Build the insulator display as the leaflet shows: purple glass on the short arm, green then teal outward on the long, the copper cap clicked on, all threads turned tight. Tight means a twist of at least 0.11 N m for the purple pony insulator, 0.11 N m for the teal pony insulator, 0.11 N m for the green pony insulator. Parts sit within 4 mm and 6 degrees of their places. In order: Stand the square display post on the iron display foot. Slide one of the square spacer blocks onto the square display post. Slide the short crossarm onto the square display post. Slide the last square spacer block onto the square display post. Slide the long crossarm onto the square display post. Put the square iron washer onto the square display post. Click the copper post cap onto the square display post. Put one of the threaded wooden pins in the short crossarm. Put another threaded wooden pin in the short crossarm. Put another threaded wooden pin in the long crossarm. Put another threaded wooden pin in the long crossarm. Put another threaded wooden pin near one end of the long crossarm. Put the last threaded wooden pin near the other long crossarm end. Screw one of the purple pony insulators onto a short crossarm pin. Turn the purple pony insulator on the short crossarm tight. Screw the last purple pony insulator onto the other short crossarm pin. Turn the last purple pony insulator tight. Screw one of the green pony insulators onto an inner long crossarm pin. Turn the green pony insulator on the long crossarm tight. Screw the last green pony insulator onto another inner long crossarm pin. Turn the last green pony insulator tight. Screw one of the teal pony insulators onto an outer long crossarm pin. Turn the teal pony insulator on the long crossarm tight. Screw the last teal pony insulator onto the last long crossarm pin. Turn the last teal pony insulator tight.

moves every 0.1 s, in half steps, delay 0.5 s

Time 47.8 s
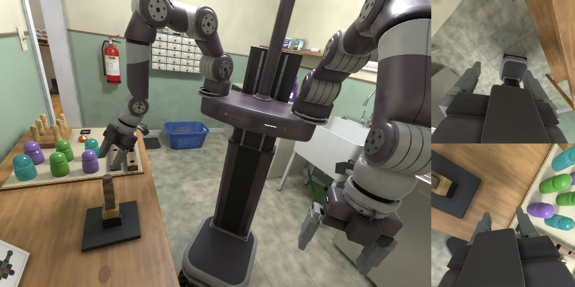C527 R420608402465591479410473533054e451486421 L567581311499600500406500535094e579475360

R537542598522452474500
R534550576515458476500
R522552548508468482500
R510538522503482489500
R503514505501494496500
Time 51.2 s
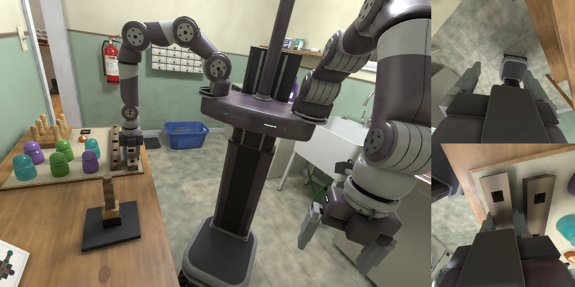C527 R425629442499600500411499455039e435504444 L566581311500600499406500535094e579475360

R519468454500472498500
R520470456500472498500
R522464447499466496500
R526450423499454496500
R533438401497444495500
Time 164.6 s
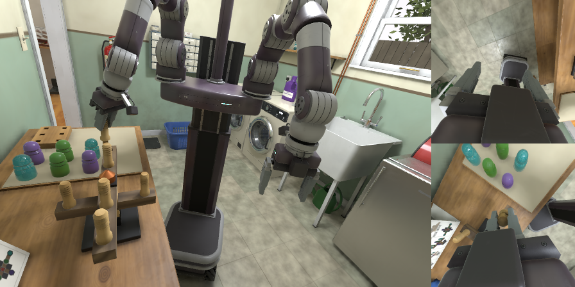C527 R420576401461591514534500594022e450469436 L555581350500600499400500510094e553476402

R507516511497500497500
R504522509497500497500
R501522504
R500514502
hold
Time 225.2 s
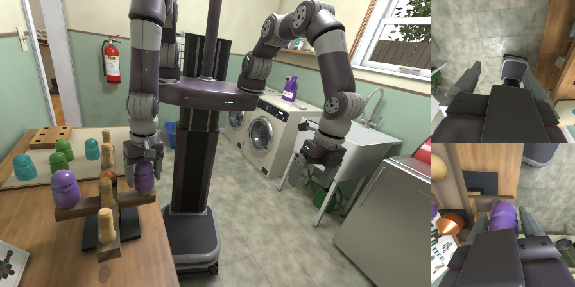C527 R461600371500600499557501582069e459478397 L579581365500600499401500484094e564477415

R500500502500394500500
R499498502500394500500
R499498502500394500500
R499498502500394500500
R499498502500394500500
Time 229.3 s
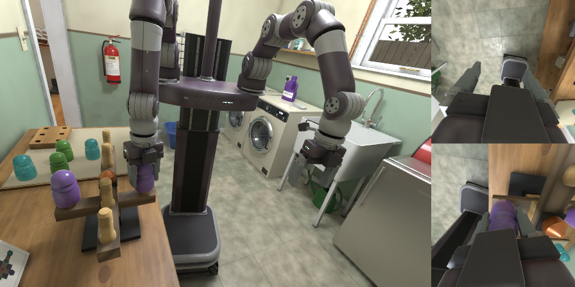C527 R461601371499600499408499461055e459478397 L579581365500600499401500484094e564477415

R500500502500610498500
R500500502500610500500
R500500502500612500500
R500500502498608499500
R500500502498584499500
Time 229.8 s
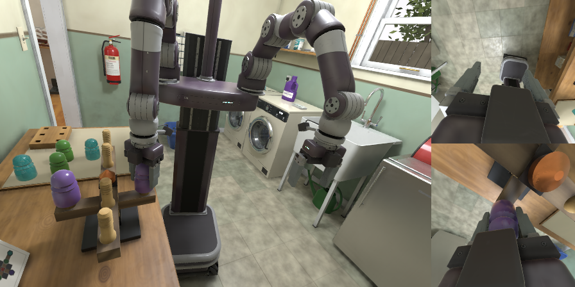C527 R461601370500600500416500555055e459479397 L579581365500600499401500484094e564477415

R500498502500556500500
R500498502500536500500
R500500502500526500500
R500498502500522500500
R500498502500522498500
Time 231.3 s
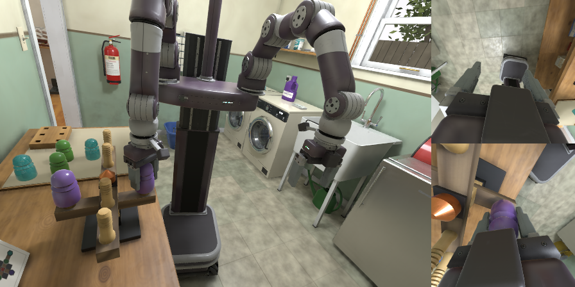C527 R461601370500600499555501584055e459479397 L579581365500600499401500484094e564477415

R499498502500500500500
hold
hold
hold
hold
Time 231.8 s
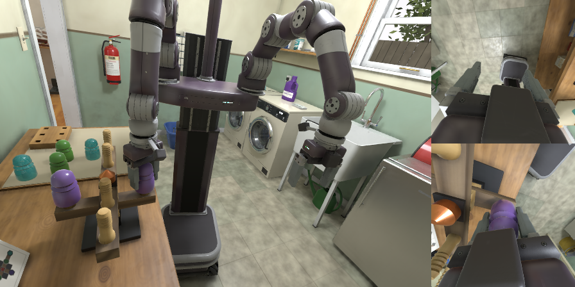C527 R461601370500600499560501580055e459479397 L579581365500600499401500484094e564477415

R500498502500494500500
R500498502500490500517
R499498502500492500500
hold
hold
R500494502
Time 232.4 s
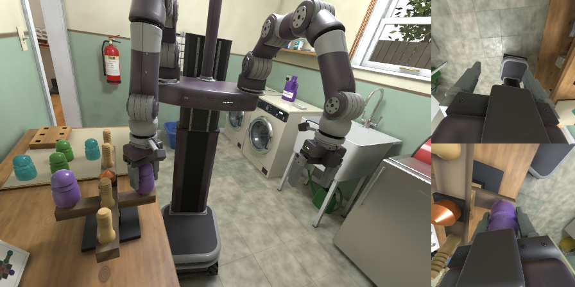C527 R461601370500600499558501582055e459479397 L579581365500600499401500484094e564477415

R500468502500506500500
R500438502500510500500
R501424504500508500500
R499422504500502500500
R495412503500490500500
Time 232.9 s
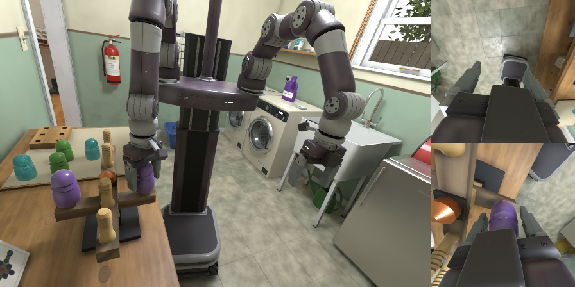C527 R461601370500600500555500584072e459478397 L579581365500600499401500484094e564477415

R485406506500478500500
R450412515502462500500
R414426526502448501500
R391458536502440501500
R381486542502436501500
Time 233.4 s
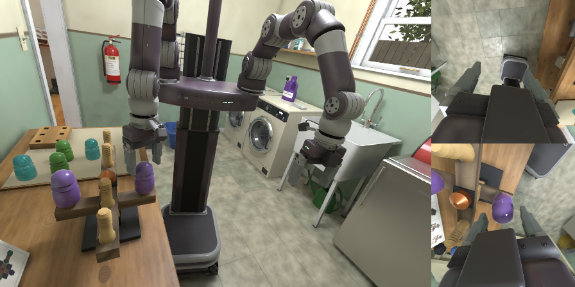C527 R461583371500600499558501581072e458463407 L579581365500600499401500484094e564477415

R378508547500434502500
R381522551500434502500
R384530556501434504500
R389536559501436504500
R392542562501436504500
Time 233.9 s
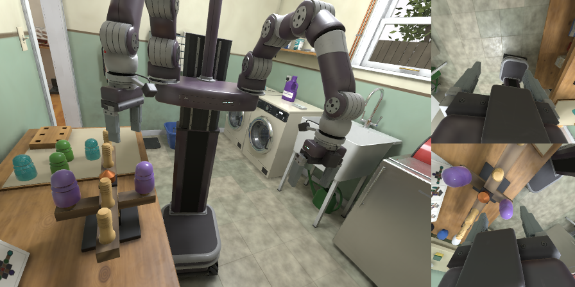C527 R442566376500600499517501599072e445453420 L579581365500600499401500484094e565477415

R397546565501438504500
R400548570501438504500
R405550571501438504500
R407554575501438504500
R410558578501436504500
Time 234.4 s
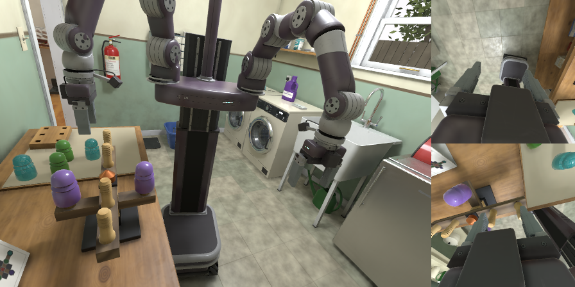C527 R407575392501600499451501587072e427457422 L579581365500600499401500484094e565477415

R413560580501436504500
R418562583501438504500
R425566581501440504500
R433566577501444504500
R450560562501454504500
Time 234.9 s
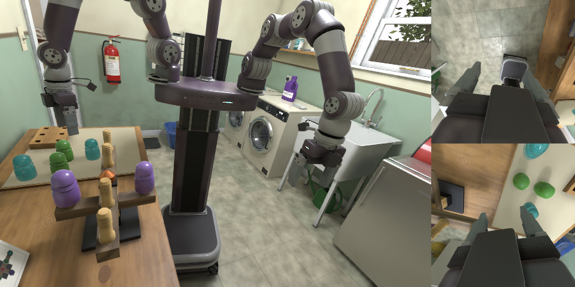C527 R383588408501600499413501549072e405469428 L579581365500600499401500484094e565477415

R468548543501466504500
R483526523501482504500
R496506509
hold
hold
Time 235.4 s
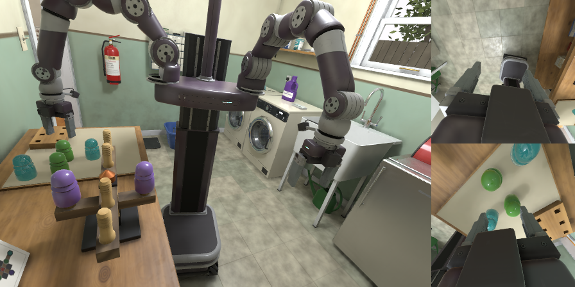C527 R362606428501600499400501495072e388486439 L579581365500600499401500484094e565477415

R502526501502500500500
R502552500
R502562500
R502564501
R500558502498500500500
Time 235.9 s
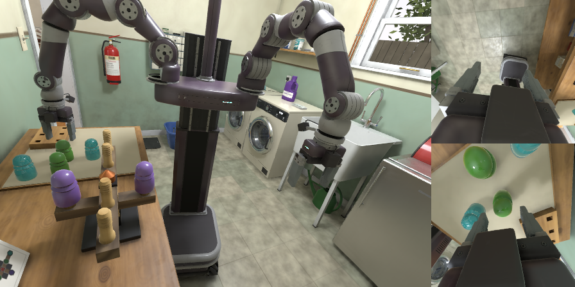C527 R359611432499600500401499483072e386489440 L579581365500600499401500484094e565477415

R500544502
R503524503
hold
hold
hold
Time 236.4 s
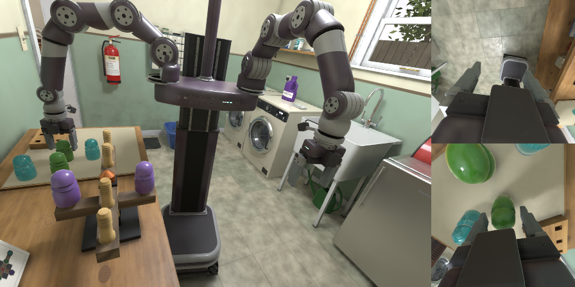C527 R359626432500600501401501483072e383504439 L579581365500600499401500484094e565477415

hold
hold
R500498502500500500460
R502498501500500500460
R502498501500500500460
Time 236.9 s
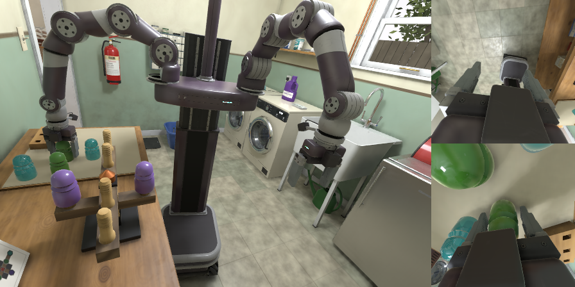C527 R359631432500600500401500483072e382507439 L579581365500600499401500484094e565477415

R502498501500500500490
R502482501500498500490
R503450497500492500490
R508420483500478500500
R523400467500456500500
R535394450500440500500
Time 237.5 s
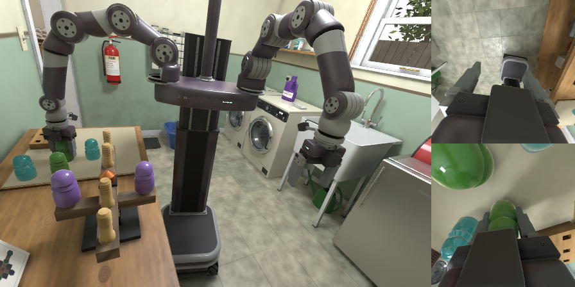C527 R360630432501600500401501483055e382507439 L579581365500600499401500484094e565477415

R544402437500434498500
R551408432500430498500
R557416430498430499500
R563418429498428499500
R569420431500426498500
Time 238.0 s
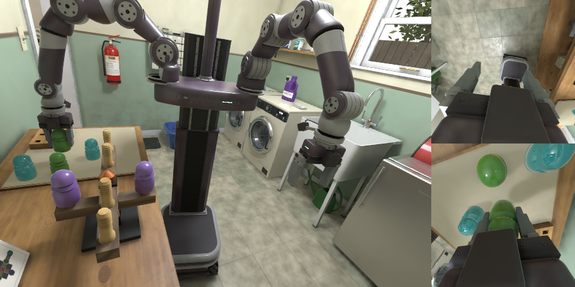C527 R364610425499600501411500454055e389488434 L579581365500600499401500484094e565477415

R576426433500426498500
R580430434498426499500
R587432437498424499500
R593438442500424498500
R598444447500424498500
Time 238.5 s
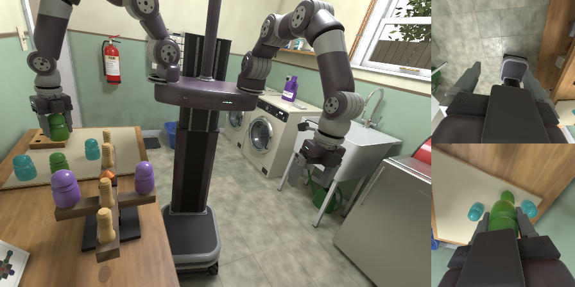C527 R382585404499600501467500406055e407469425 L579581365500600499401500484094e565477415

R603450451500424498500
R607462457500424498500
R608476463499426496500
R594498470497434497500
R562524484498452499500
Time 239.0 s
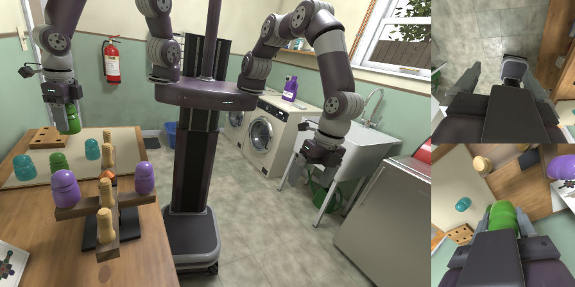C527 R407569387499600500538501407055e427456422 L579581365500600499401500484094e564477415

R533528494500472498500
R512512499500488498500
hold
hold
R500496502
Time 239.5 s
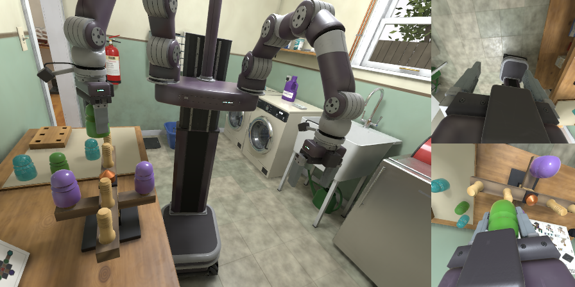C527 R429569380499600500581501441055e441455419 L579581365500600499401500484094e564477415

R500506502
R503526503
R501540504
R501544504
R501538504
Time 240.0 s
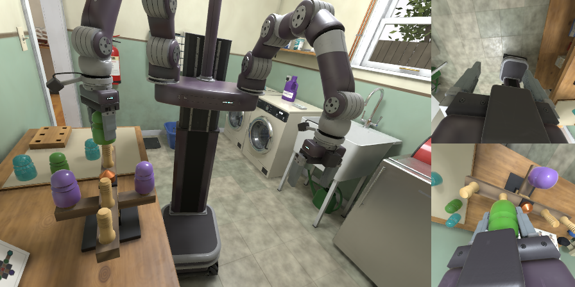C527 R431571379500600500584500446055e441456418 L579581365500600499401500484094e564477415

R501526504
R501512504
R500502502
hold
hold
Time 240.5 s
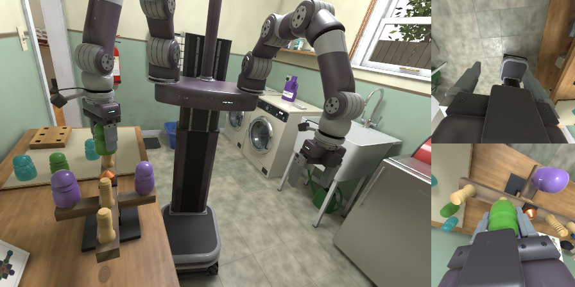C527 R431582379500600500584500446055e440462411 L579581365500600499401500484094e564477415

R499498502500532500500
R499500502498566499500
R499500504498590499500
R500500506500604498500
R500500506500612498500
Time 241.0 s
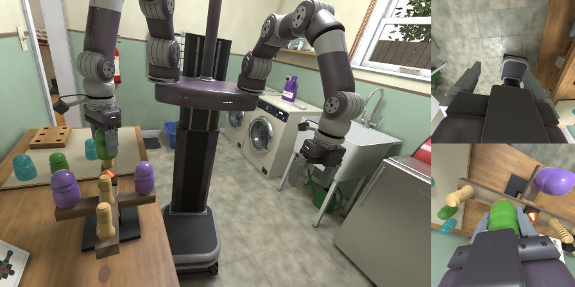C527 R431583380500600500584500446055e439464410 L579581365500600499401500484094e564477415

R498500507500612498500
R498500507499614496500
R500500506501614496500
R500500506501612496500
R500502508501612496500
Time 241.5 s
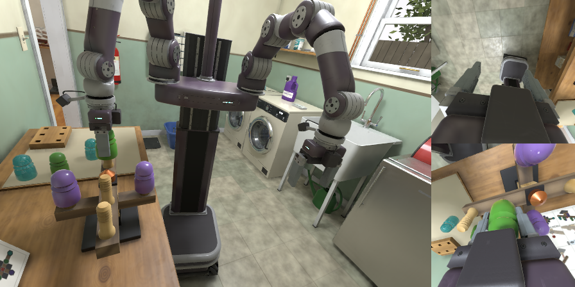C527 R431584380501600497501497400055e439463411 L579581365500600499401500484094e565477415

R500502508502612493500
R500500506502612493500
R500500506502614493500
R500500506502612493500
R500500506502612493500
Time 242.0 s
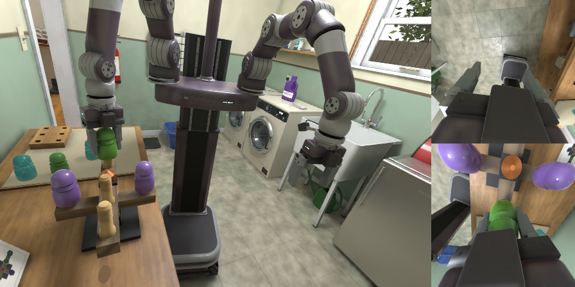C527 R431584381502600495412499453055e438463411 L579581365500600499401500484094e565477415

R499500504502612491500
R500502506502614491500
R499500504502612491500
R499500504504612491500
R499500504504610491500
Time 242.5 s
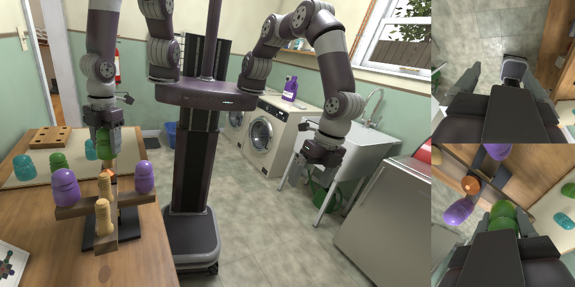C527 R431585382503600493419506558055e437463411 L579581365500600499401500484094e564477415

R500500502504612493500
R500500502504614493500
R499500502504612491500
R499500502504612491500
R499500502504612491500
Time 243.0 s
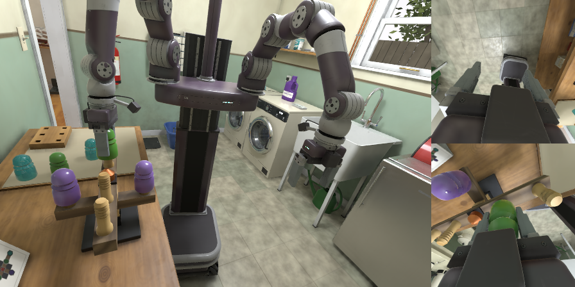C527 R431585382503600492514507599055e436462409 L579581365500600499401500484094e564477415

R499502504504606491500
R499500504502582493500
R500502502503556497521
R500502502501528498500
hold
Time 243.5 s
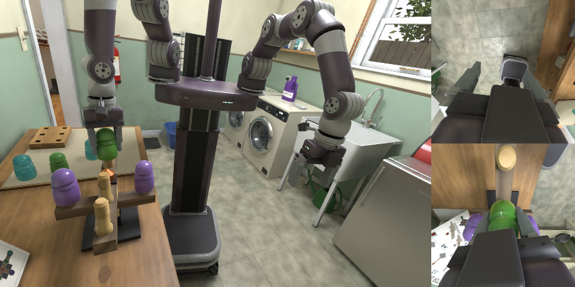C527 R430585382503600492590500543055e435461406 L579581365500600499401500484094e564477415

hold
hold
hold
R501498504499468504500
R499496504498434507500
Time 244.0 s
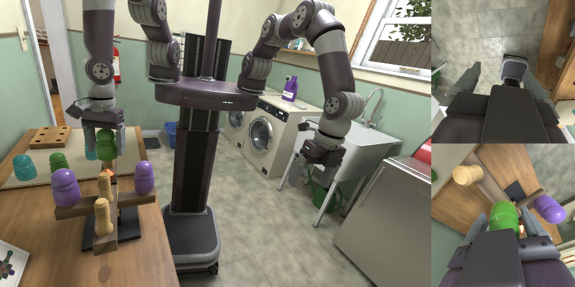C527 R430586382504600492600496498076e434462405 L579581365500600499401500484094e564477415

R499496504498410507500
R501496504498396509500
R501496504496390509500
R501496504496390507500
R501496504496388509500
R499498502496388509500
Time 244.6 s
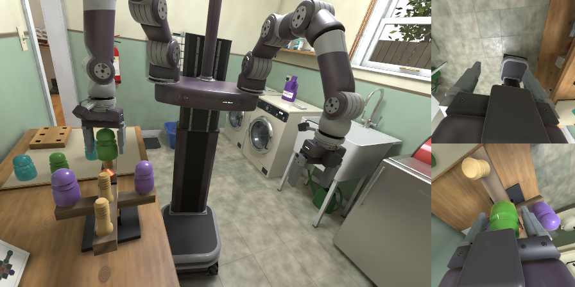C527 R430586382503600493592500540076e435461406 L579581365500600499401500484094e565477415

R500498502498390507500
R501498504498388509500
R499498502496390509500
R500498502496390507500
R501498504498388507500
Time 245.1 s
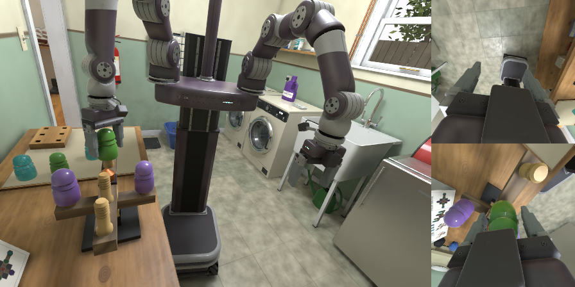C527 R430585382502600492508508599076e436462408 L579581365500600499401500484094e565477415

R499498502496388509500
R500498502496390509500
R501498504496390509490
R500498502496388509500
R500498502496388509500
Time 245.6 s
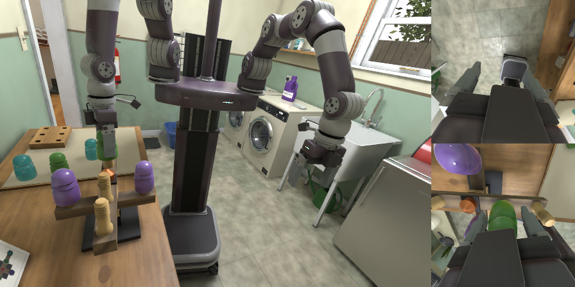C527 R430585382503600493415506553076e436463411 L579581365500600499401500484094e564477415

R500500502498390509500
R499500502498394509500
R499498502498418507500
R500498502497446503460
R501498504498474500460
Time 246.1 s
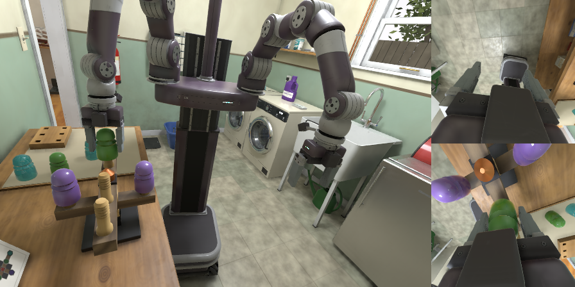C527 R430585382503600492409499459066e437464414 L579581365500600499401500484094e564477415

R500498502500492500490
R500498502500500500490
R500498502500506500490
R500498502501532498500
R500498502501562496500
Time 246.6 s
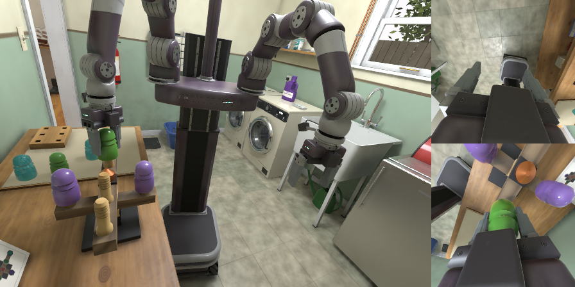C527 R430585382503600493464494407055e438464415 L579581365500600499401500484094e564477415

R500500502502588493500
R500500502504606491500
R500500502502610491500
R500500502502612491500
R500500500504612491500
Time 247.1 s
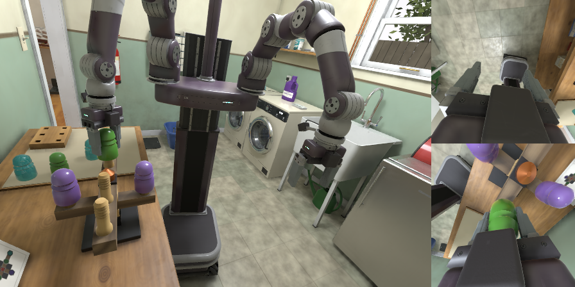C527 R430585382503600493442495419055e438464414 L579581365500600499401500484094e565477415

R498500500504612493500
R498500500502614493500
R499500502502612493500
R499500502502612493500
R499500502502612493500
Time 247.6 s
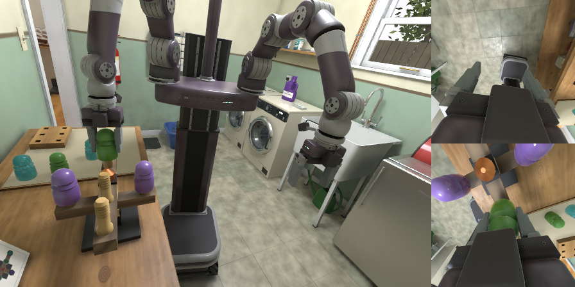C527 R430585382503600493401504511055e437463412 L579581365500600499401500484094e565477415

R497500503502614493500
R497500505504614493500
R497500505504612493500
R499502504504610493500
R500502506504612493500
